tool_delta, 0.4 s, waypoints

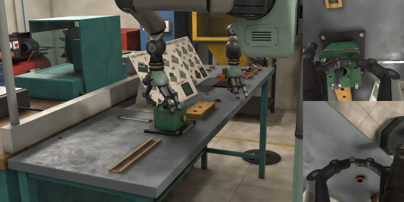R 396 481 1963, 0 100 0, 30 0 -95, 7, tips 0 -15 128, 23 92 138, 0 10 130, -23 91 138. L 8 412 1504, -1 100 0, -82 -1 57, 7, tips 0 15 129, 23 -82 143, 0 -10 131, -23 -84 142. Base. Camera 511, -1 25 97, 100 4 0

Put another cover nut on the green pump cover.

R381590473499500444493t500502499i500500500m500495497r500500500 L500500500500500500493t500498498i500500500m500506497r500501500 B500500500
